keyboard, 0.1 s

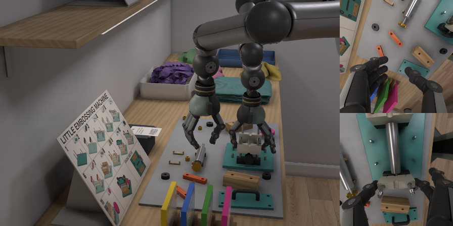R 263 673 1476, 1 100 1, 98 -1 -19, 74, tips 0 -47 145, 23 78 145, 0 45 147, -23 79 145. L 98 588 1328, -1 100 0, 97 1 23, 38, tips 0 28 145, 23 -27 147, 0 -27 147, -23 -27 147. Base. Camera 765, 0 35 94, 100 1 0

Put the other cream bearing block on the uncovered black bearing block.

R> f4 w1 x15
